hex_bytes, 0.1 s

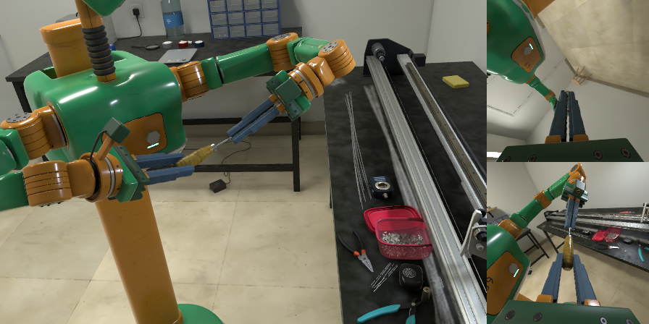R -139 368 608, 62 36 70, 57 41 -72, 19. L -46 353 673, -84 43 -32, 54 67 -51, 3. Camera 661, -5 52 85, 100 9 0

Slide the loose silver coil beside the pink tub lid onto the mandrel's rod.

800800800800800800FF780280E800800800800FFF
